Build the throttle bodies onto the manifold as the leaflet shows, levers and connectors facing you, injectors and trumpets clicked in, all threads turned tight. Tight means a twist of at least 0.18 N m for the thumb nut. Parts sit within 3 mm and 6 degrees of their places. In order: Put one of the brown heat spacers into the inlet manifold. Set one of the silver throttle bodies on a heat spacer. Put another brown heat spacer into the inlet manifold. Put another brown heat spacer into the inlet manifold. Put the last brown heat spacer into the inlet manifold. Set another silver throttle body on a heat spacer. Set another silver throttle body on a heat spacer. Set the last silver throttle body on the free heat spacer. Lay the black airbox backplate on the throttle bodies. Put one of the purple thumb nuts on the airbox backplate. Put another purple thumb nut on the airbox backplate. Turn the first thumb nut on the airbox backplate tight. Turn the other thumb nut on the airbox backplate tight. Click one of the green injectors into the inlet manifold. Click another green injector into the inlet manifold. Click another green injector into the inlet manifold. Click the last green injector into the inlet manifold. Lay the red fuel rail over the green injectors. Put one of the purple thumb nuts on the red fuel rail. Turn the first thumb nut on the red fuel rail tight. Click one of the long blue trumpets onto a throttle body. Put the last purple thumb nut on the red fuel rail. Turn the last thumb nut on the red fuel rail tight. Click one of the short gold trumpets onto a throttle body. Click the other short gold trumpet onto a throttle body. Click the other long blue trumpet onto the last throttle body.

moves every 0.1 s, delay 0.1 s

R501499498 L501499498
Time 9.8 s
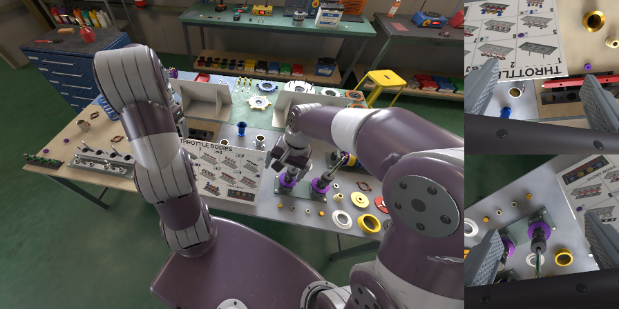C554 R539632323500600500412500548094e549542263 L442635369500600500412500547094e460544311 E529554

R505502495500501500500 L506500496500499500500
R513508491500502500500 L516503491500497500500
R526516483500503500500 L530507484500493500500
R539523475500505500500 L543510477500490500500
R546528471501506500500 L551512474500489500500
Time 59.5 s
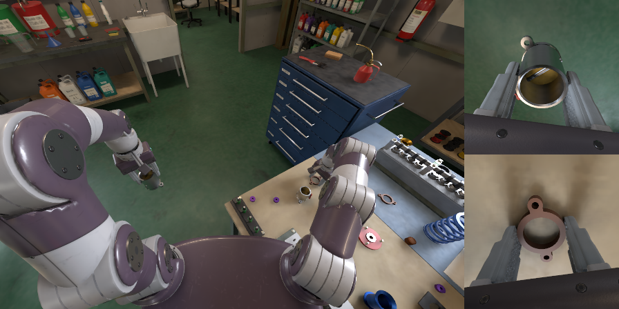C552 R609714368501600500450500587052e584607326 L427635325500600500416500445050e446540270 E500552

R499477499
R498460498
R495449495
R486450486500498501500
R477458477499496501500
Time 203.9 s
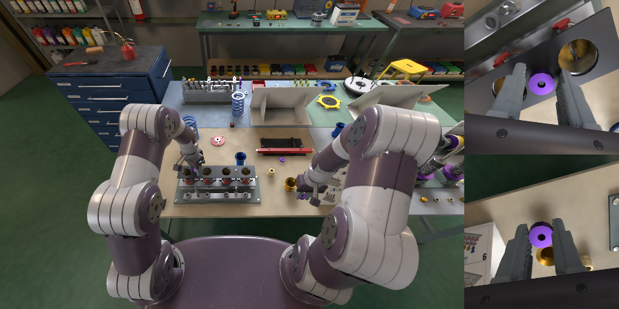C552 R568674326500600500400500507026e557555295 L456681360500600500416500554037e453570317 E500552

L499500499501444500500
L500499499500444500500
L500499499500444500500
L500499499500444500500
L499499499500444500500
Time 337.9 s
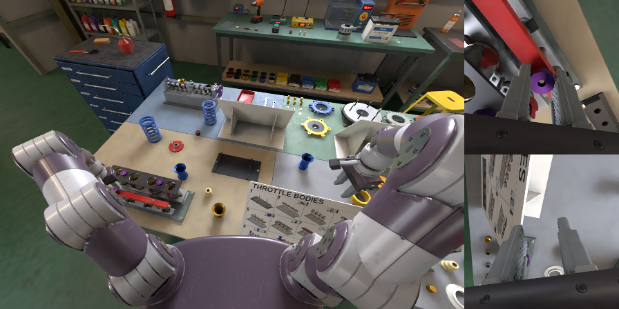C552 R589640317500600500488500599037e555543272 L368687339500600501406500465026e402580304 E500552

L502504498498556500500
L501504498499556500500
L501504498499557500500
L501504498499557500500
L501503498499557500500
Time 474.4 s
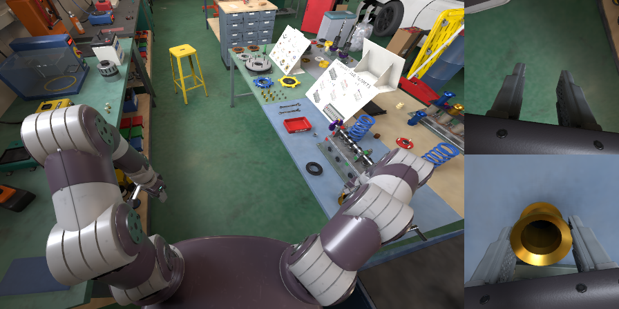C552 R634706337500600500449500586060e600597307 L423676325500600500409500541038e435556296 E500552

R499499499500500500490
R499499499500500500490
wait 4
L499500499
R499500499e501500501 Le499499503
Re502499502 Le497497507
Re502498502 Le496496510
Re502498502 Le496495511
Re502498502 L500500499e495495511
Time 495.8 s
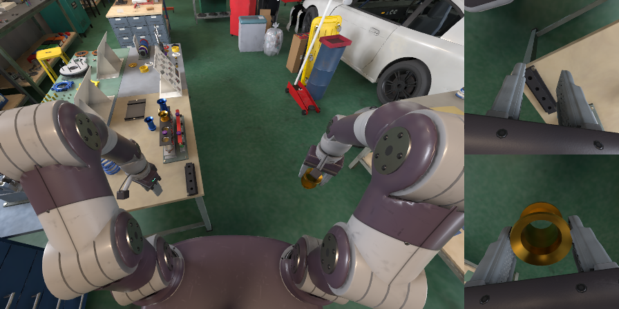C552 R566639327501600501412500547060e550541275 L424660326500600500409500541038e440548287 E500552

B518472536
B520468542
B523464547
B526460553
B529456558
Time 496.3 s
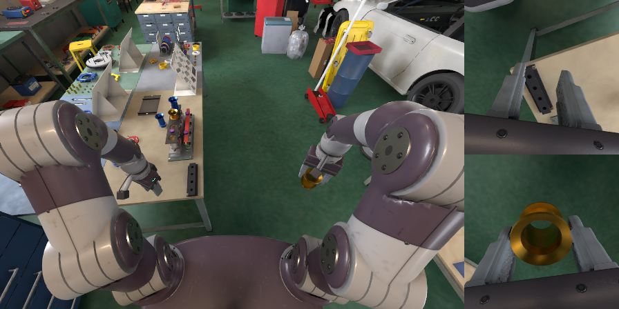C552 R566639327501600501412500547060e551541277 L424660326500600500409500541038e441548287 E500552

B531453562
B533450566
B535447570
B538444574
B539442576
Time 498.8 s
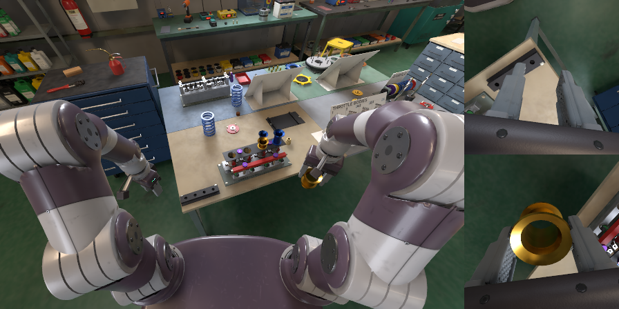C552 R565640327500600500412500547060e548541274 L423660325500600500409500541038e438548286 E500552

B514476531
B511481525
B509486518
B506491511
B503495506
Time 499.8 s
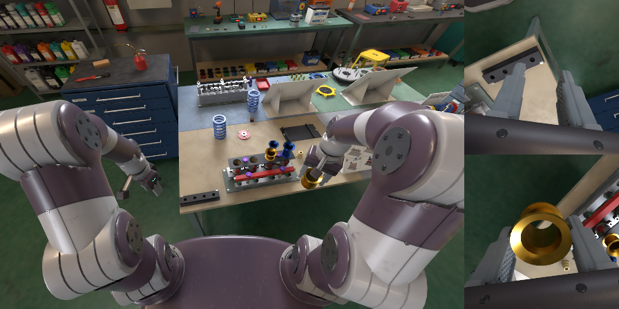C552 R566639328501600501412500547060e551541277 L424660326501600501409500541038e440548289 E500552

B551467544
B552466545
B549468543
B544471538
B536476531
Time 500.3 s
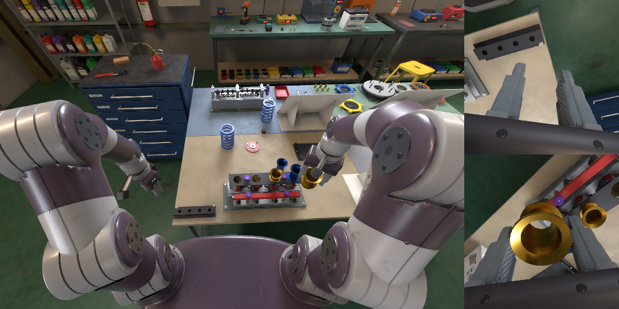C552 R565640327500600500412500547060e548541273 L423660325500600500409500541038e438548285 E500552

B525483522
B512492511
hold
hold
hold
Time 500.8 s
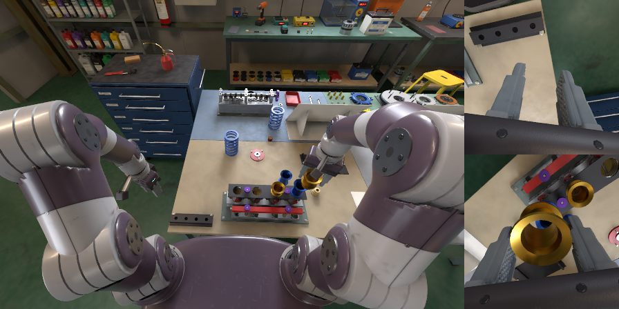C552 R565639326501600500412500547060e548541272 L423660324500600500409500541038e438547285 E500552

hold
hold
hold
hold
hold
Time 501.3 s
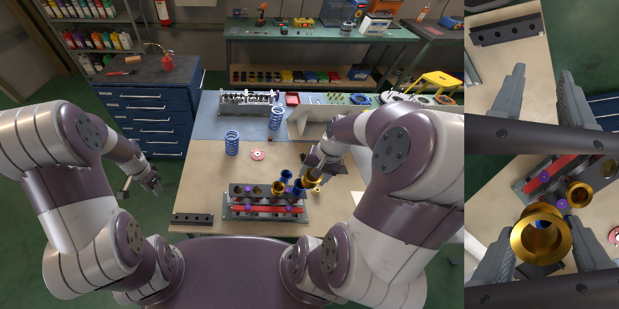C552 R566640327501600500412500547060e549541273 L423660325500600500409500541038e438548285 E500552

R500500498 L500500498
R500506499e500506500 L500506499e500506500
R500514500e500515500 L500514500e500515500
R500521500e500521500 L500522500e500522501
R500524499e501523502 L500525499e499524502
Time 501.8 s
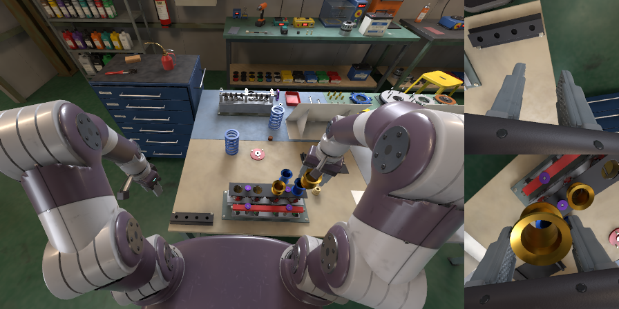C552 R566640327501600500412500547060e549541274 L424661325500600500409500541038e439548286 E500552

R500525499e501522502 L500525499e499523503
R500521499e500521500 L500520499e500521500
R500513499e499520496 L500513499e502518495
L500505499
hold
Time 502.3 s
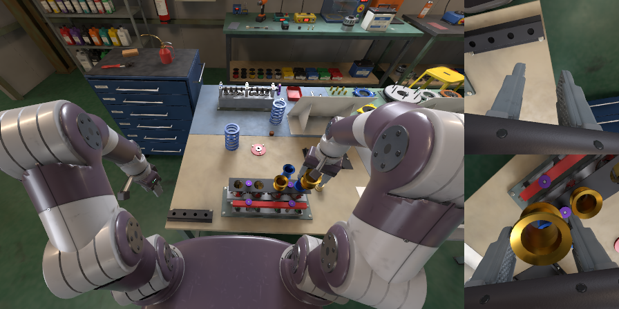C552 R566640327501600500412500547060e549541274 L424661325500600500409500541038e439548286 E500552

hold
hold
hold
R492502503500497500500
R483504507500494500500
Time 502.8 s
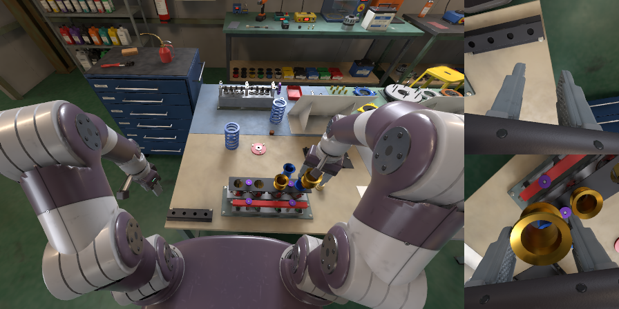C552 R566639327501600500412500547060e549541274 L423660325500600500409500541038e439548286 E500552

R469507514500489500500
R458510520500486501500
R452512523500484501500
R451513523500483501500
R452515522501483501500
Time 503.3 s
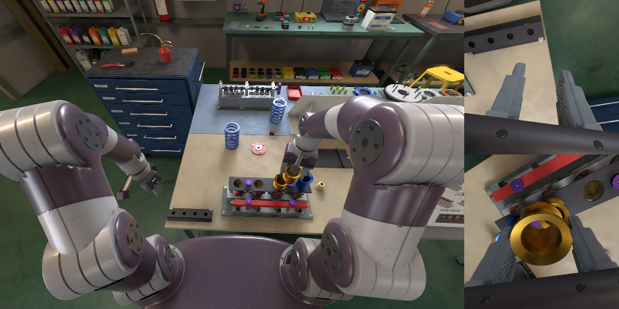C552 R549644335501600500404501529060e546543282 L424660325500600500409500541038e439548286 E500552

R456518520501484502500
R466524515501488502500
R477530510500492501500
R489535505501496501500e491514527 Le500500499
R496536501
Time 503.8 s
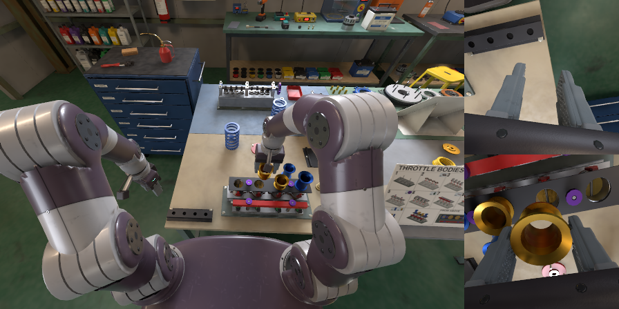C552 R529655345501600499400501505060e538550296 L424660325500600500409500541038e439548286 E500552

R500528498
R501517498
hold
R501501499
hold
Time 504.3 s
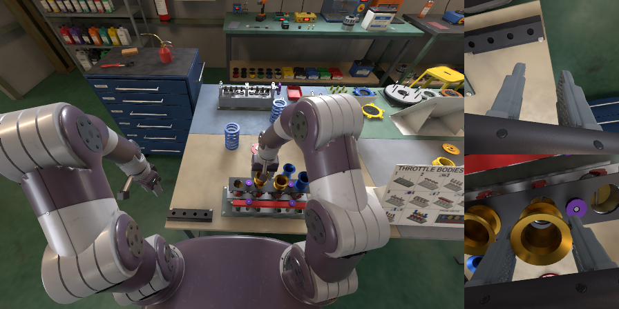C552 R528668345500600500400500504060e536556304 L424661325500600500409500541038e439548285 E500552

hold
R500499499
hold
R499502498
R498509498
R498512498499500501500
R500510498
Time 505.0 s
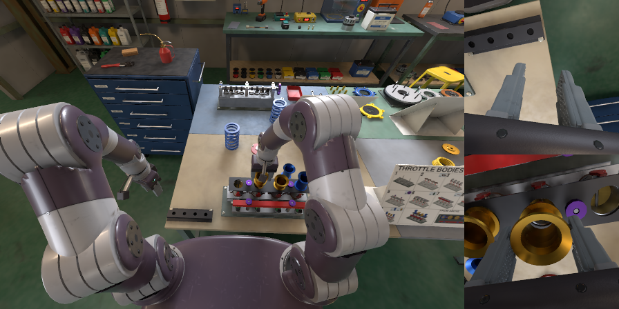C552 R527670345500600500400500504060e535557305 L424661325500600500409500541038e439548286 E500552

R501507499
R501508499
R500509499
R500508499
R500508499
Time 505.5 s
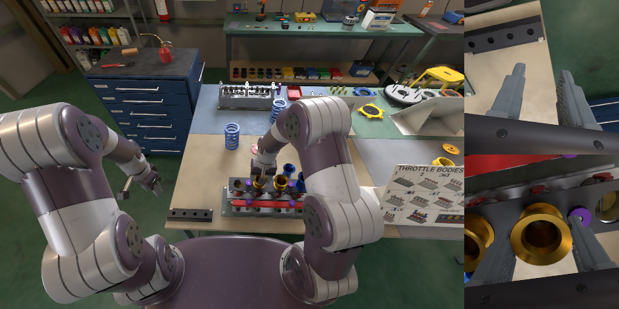C552 R527676345499600499400499504060e535561308 L424661325500600500409500541038e439548286 E500552

R501508499
R501510498
R501513498500500500500
R501513498
hold
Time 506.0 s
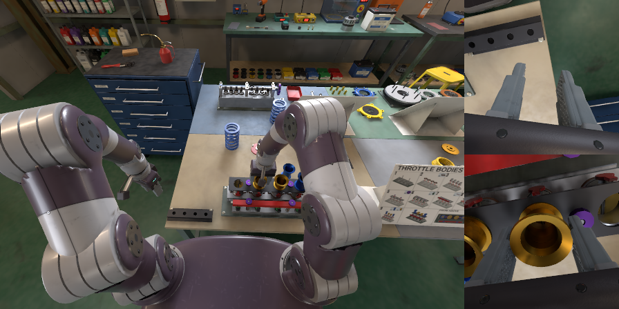C552 R527678346499600500400499503061e535562311 L424661325500600500409500541038e439548287 E500552

hold
R501507498
R501504498
R501500498
R501497498
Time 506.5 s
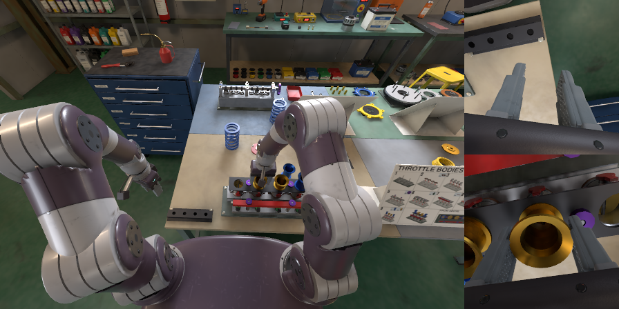C552 R527678345499600500400499503060e535562310 L424661325500600500409500541038e439548286 E500552

hold
hold
hold
hold
R501497498500500500514
hold
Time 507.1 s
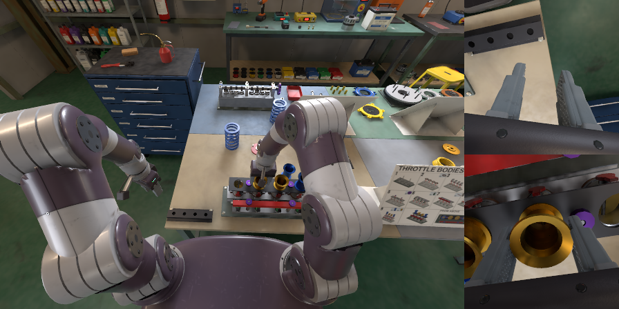C552 R527678345499600500400499503060e535562309 L424661325500600500409500541038e439548285 E500552

hold
hold
hold
hold
hold
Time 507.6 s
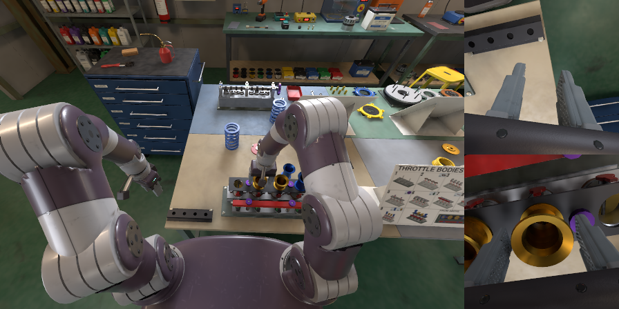C552 R527678345499600500400499503074e535562309 L424661325500600500409500541038e439548286 E500552

hold
hold
hold
R501500499
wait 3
R501488499
R501476500500501500500
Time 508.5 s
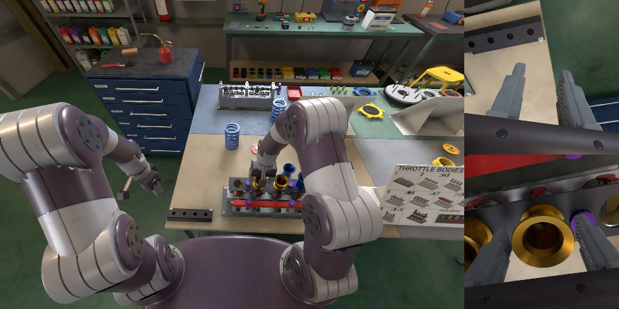C552 R527677345499600499400499503074e535562309 L424661325500600500409500541038e439548286 E500552

R505463503500504500500
R513458508500509500510
R527468518500520500500
R541485527499530499500
R549495534499537499500
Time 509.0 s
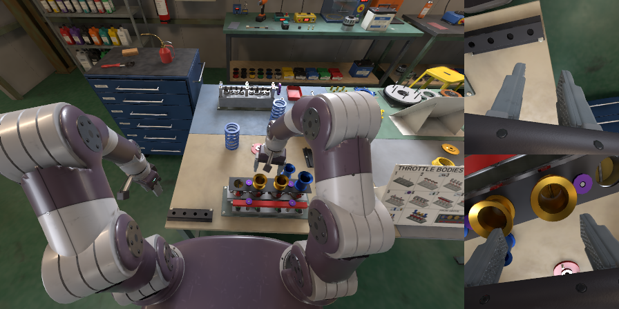C552 R535660351499600500403499524084e540554302 L424661325500600500409500541038e439548286 E500552

R553499536500540499500
R554502536501540499500
R552505533501538499500
R541514526500531499500
R529525519501522499500
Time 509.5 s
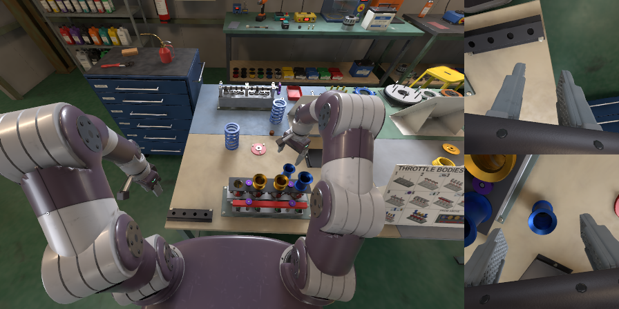C552 R561661368499600499440500580084e552561313 L423661325500600500409500541038e439548285 E500552

R516536510501512499500
R506541503
R501534499
R500522499501500499500
R500511499
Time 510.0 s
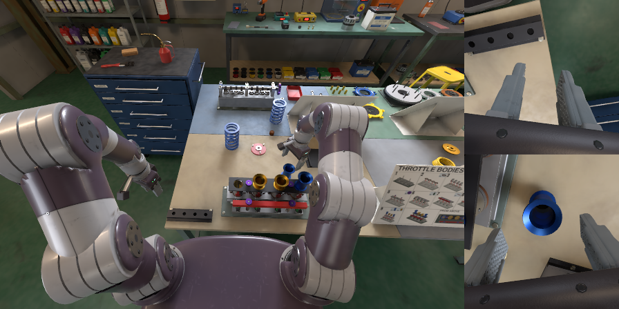C552 R567679372499600499453500588084e557574322 L423661325500600500409500541038e439548285 E500552

hold
hold
hold
R502505499
R505512500
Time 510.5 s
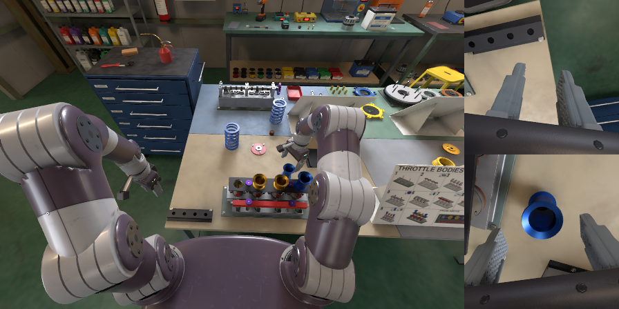C552 R567681372500600500453500588084e557576323 L423661325500600500409500541038e439548285 E500552

R507520502
R507524503
R504524501
R502521500
R500519499
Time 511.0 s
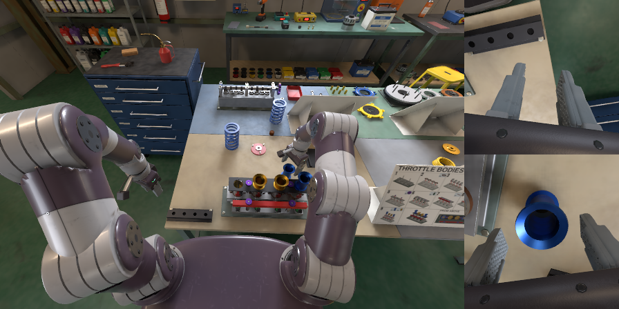C552 R570692373500600499453501588084e559584327 L423661325500600500409500541038e439548285 E500552

R500517499
R500510499
R500503499
hold
hold
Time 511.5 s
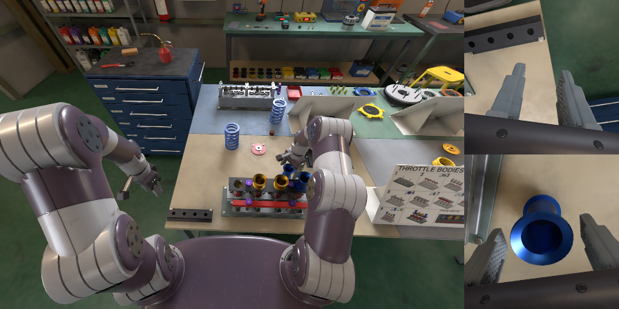C552 R570698373500600500453500588084e560589329 L423661325500600500409500541038e439548285 E500552

hold
hold
R500499499501500500460
R500499499501500500460
R500499499500500500460
R500499499500500500490
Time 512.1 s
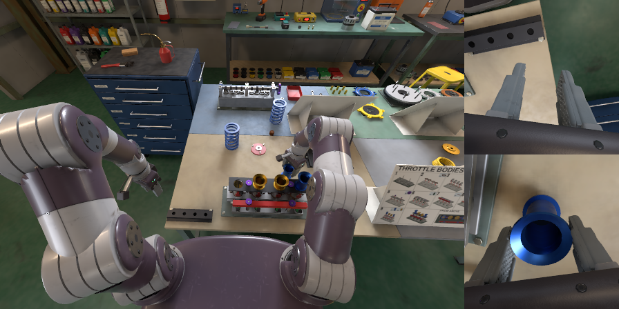C552 R570698373500600500453500588061e560589329 L423661325500600500409500541038e439548285 E500552

R500499499500500500490
R500499499500500500490
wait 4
R499490496
R498478492
R497462487
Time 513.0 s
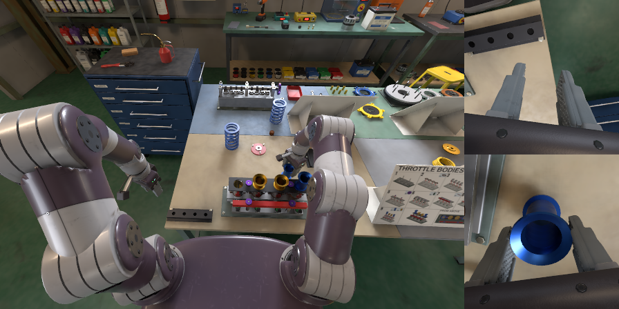C552 R570696372500600500453500588061e560587328 L423661325500600500409500541038e439548285 E500552

R496449482
R496442479
R496440479
R495440479
R495442480
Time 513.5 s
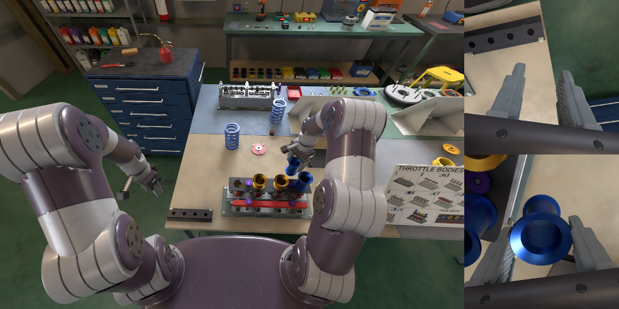C552 R568669363500600501453499588061e557566315 L423661325500600500409500541038e439548286 E500552

R496444480
R497450482
R497462487
R498476491
R499488496
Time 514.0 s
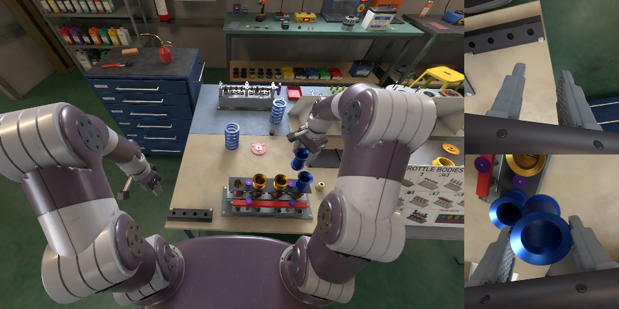C552 R566644355500600501453499588061e553550299 L424661325500600500409500541038e439548286 E500552

R498495498
R490498498500497500500
R477499496500494500500
R459499493500490500500
R445498492500487500500
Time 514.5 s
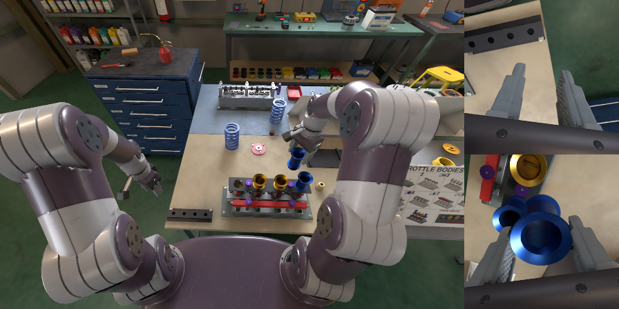C552 R559643353500600500448500585061e551549296 L423661325500600500409500541038e439548285 E500552

R438498491500485501500
R437499491500485501500
R437499491499485501500
R438499491499484501500
R441499491500485502500
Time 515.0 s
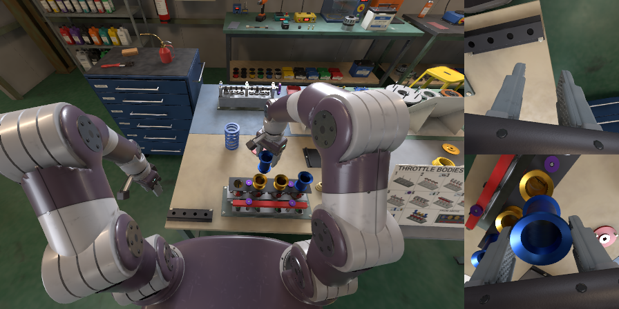C552 R527642349501600500427501568061e539547293 L424661325500600500409500541038e439548286 E500552

R446499492500487502500
R459499494500490501500
R473499496500493501500
R487499498
R497500498
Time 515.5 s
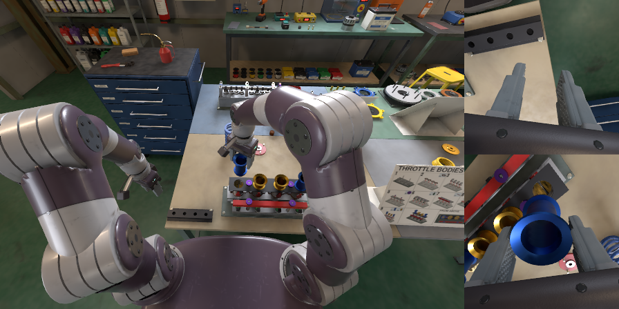C552 R505642346501600500415501553061e529549293 L424661325500600500409500541038e439548286 E500552

R501507499
R501517499
R501531499
R501540498
R501534498
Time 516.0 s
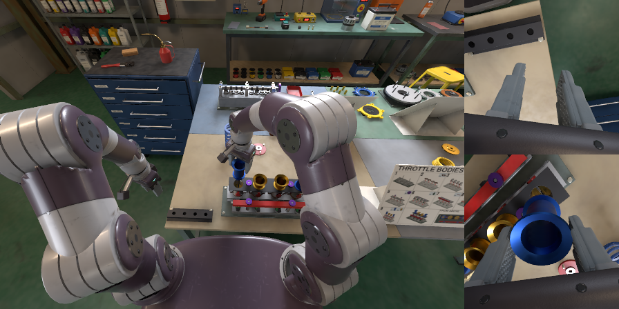C552 R504652346500600499415500553061e527551297 L424661325500600500409500541038e439548286 E500552

R501522498
R501509498
hold
hold
hold
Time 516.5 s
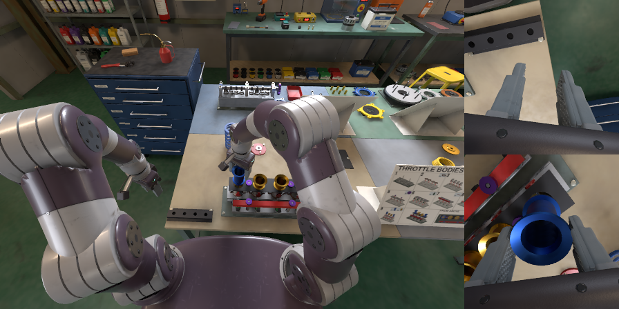C552 R504661346500600500415500553061e525556301 L424661325500600500409500541038e439548286 E500552

R500505499
R500511499
R501511499
R501508498
R501507498
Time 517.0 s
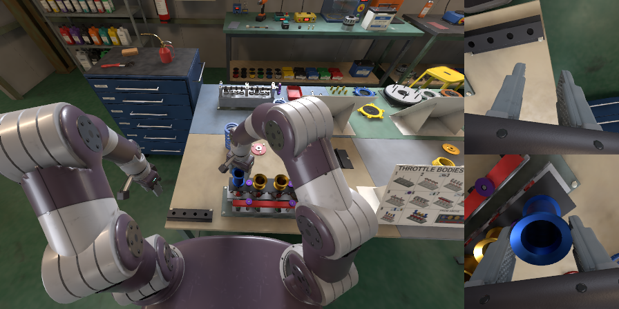C552 R504665346500600500415500553061e525558303 L424661325500600500409500541038e439548286 E500552

R501508499
R501508499
R500508499
R500508499
R501508499
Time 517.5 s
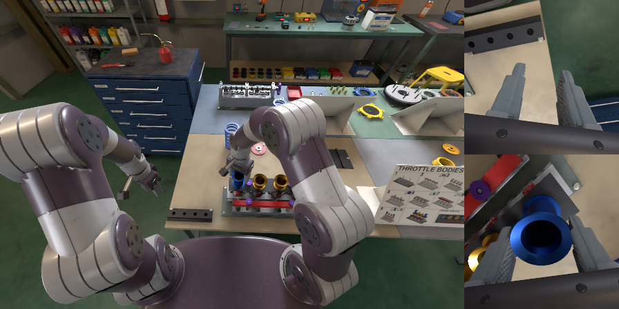C552 R504669346500600500415500553061e523560305 L424661325500600500409500541038e439548286 E500552

R501510499
R501513498500500500500
R501512499
hold
hold
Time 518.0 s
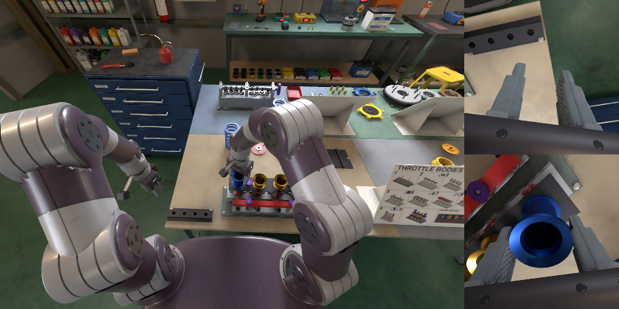C552 R504671347500600501415499553061e523561306 L424661326500600500409500541038e439548287 E500552

R502503499
R502498498
R502496498
hold
hold
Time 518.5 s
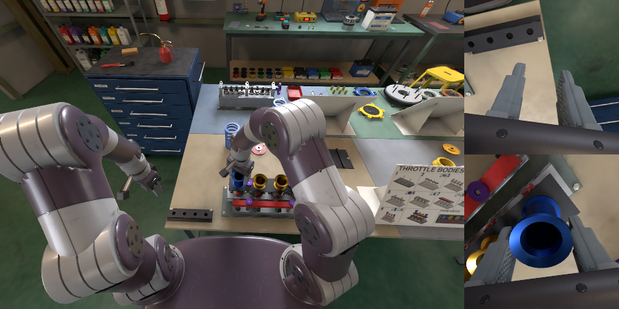C552 R504670345499600500415499553061e524560304 L424661325500600500409500541038e439548285 E500552

R502497499500499499513
hold
hold
hold
R500499499
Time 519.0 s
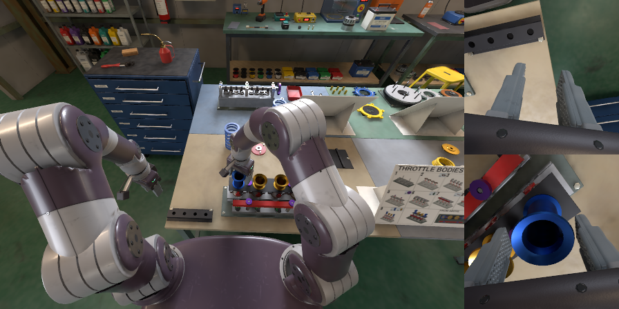C552 R505670346500600501415500553074e523560305 L424661325500600500409500541038e439548286 E500552

hold
hold
hold
R502484499500501500500 L501499499
R507470498500502500500
R524472492500508500500
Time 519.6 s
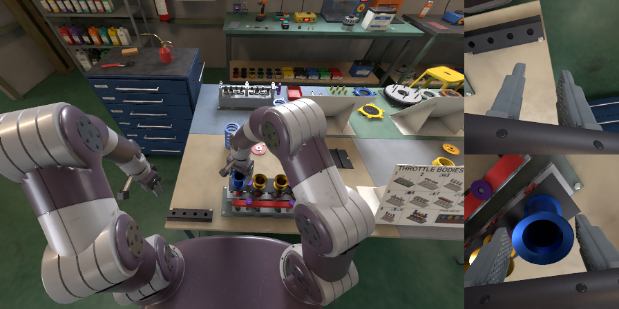C552 R505668346500600500415500553074e524559303 L424661325500600500409500541038e439548285 E500552

R543483485500514500500
R556492482500518500500
R561496481499520500500
R562498480499521499500
R562498479500520499500
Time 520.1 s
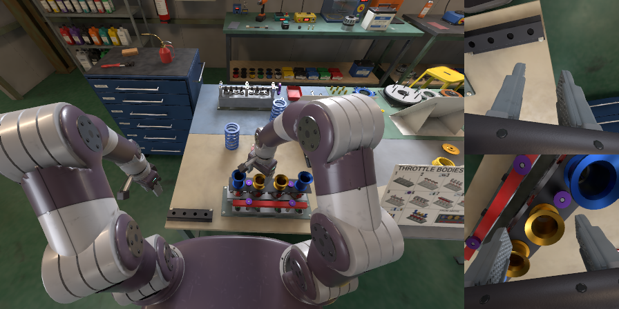C552 R529659338499600500434499575074e540549293 L424661325500600500409500541038e439548286 E500552

R561498479500520499500
R562498479499521499500
R562498479499521499500
R563498477499521498500
R559498473500520498500
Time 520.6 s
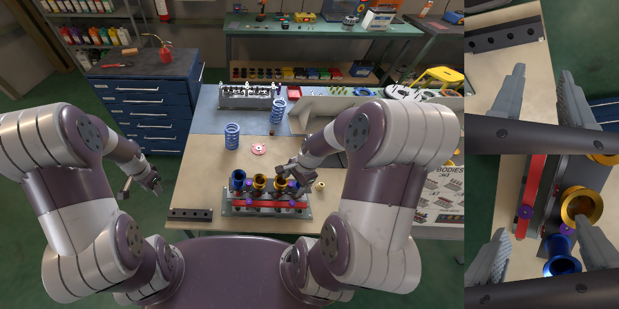C552 R558659329498600500462499593074e551547287 L424661325500600500409500541038e439548286 E500552

R554498467500520498500
R548498460499520498500
R544498456499519499500
R539498453499517499500
R535498454499516499500
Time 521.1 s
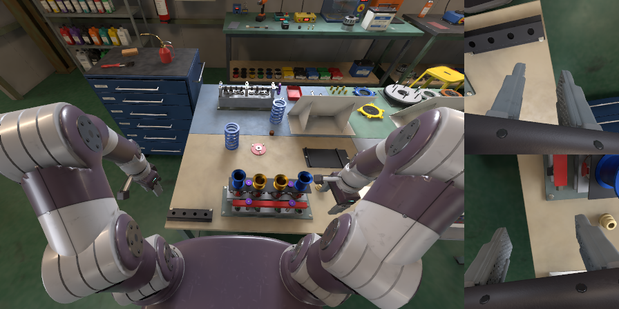C552 R586658312499600501497499600074e560546279 L424661325500600500409500541038e439548286 E500552

R526498464498512498500
R516499477498508498500
R508500489
hold
hold
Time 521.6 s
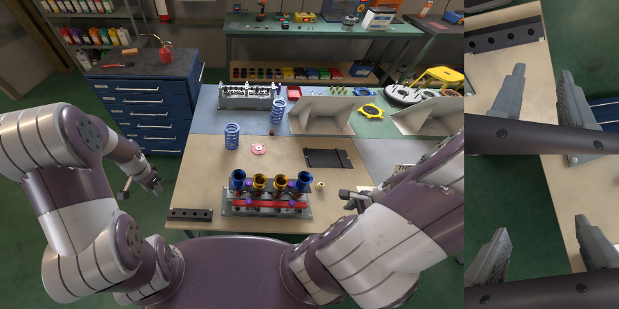C552 R598658296500600500516500599074e564545273 L424661325500600500409500541038e439548286 E500552

R500499499
R500499499500501500500
hold
R500499499500500500500
hold
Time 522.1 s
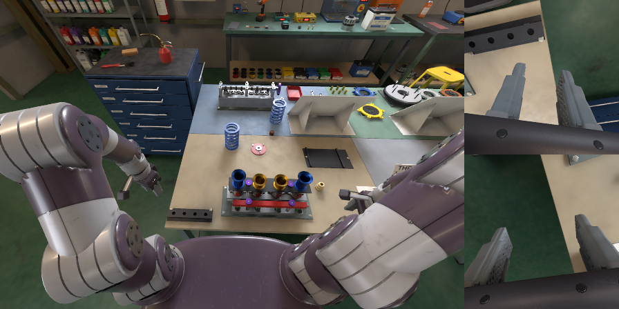C552 R598657296500600500517500599074e564545272 L424661325500600500409500541038e439548286 E500552

hold
hold
hold
hold
hold
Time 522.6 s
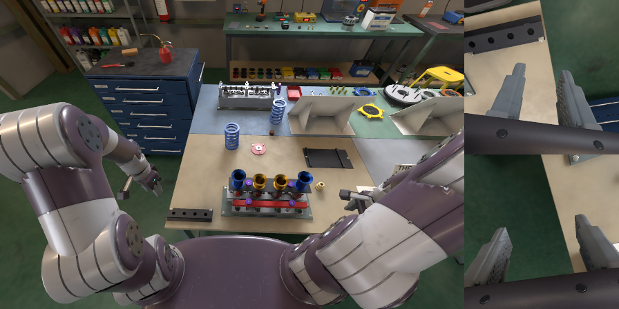C552 R598657296500600500516500599074e564545272 L424661325500600500409500541038e439548286 E500552

hold
